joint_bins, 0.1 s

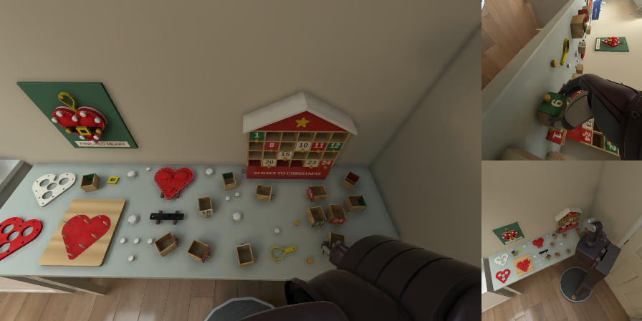R joints -50 13 32 95 -67 33 24, 169 -392 818, 52 -48 -70, 68 74 0, 41, tips 13 13 105, 20 66 105, 5 66 106, -9 34 49, -18 33 44. Torso joints 807. Base. Head -26 52. Camera 116 -36 1522, 56 -27 -78, -44 -90 0

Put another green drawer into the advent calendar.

122 131 125 143 119 120 141 82 128 128 128 128 128 128 128 128 128 128 128 128 128 129 128 128 128 128 128 128 128
